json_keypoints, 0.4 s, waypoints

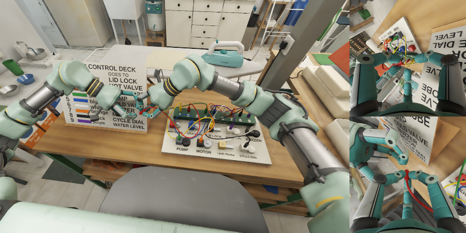R 444 165 999, -3 67 -75, 0 -75 -67, 7, tips 0 -13 146, 8 5 146, -10 6 146. L 442 205 977, 0 -71 -71, 0 71 -71, 34, tips 0 25 133, 22 -12 133, -22 -12 133. Base. Camera 102 11 1406, 62 7 -78, 12 -99 0
{"right": {"points": [447.1, 85.6, 1088.6, 444.0, 175.6, 1008.2, 443.9, 155.1, 989.9], "thumb": [0.0, -13.4, 146.0], "index": [8.3, 5.5, 145.8], "middle": [-10.2, 5.8, 146.2]}, "left": {"points": [441.7, 289.4, 1062.1, 441.8, 223.7, 958.1, 441.6, 185.4, 996.4], "thumb": [0.0, 25.2, 132.9], "index": [21.5, -12.3, 132.5], "middle": [-21.9, -12.5, 132.6]}, "base": [0.0, 0.0, 0.000]}

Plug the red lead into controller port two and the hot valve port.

{"right": {"points": [478.4, 72.9, 1102.6, 477.3, 118.4, 990.9, 477.3, 93.4, 983.7], "thumb": [0.0, 4.7, 135.9], "index": [-11.7, -7.5, 130.8], "middle": [11.1, -8.9, 131.0]}, "left": {"points": [441.4, 355.7, 1100.5, 441.8, 312.8, 985.2, 441.7, 267.4, 1014.8], "thumb": [0.0, 25.1, 132.9], "index": [21.6, -12.5, 132.7], "middle": [-21.9, -12.6, 132.7]}, "base": [0.0, -0.1, 0.000]}
